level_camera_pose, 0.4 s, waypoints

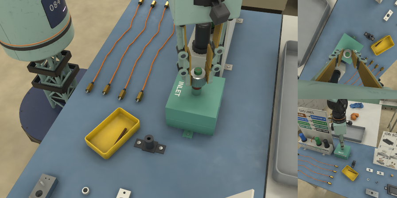R 76 503 494, 0 100 -1, -99 0 -11, 37. Camera 646, -5 76 64, 100 7 0
R519626373500600499401500489037

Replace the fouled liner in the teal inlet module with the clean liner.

R519629374500600500401500489028
